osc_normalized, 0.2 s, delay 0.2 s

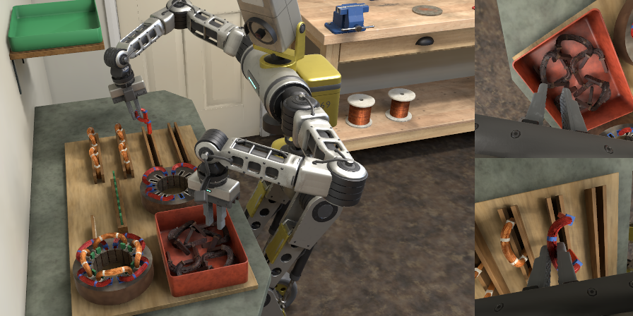R 431 -275 132, -19 -1 -98, -98 -4 19, 11. L 310 379 172, 0 0 -100, 72 -69 0, 21. Base. Camera 509 1409 1028, -20 -81 -54, -97 25 -1

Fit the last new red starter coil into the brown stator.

[-0.095, 0.292, 0.024, 0.000, -0.004, 0.439, 1.00, 0.000, 0.000, 0.000, 0.000, 0.000, 0.000, 0.62, 0.000, 0.000, 0.000]
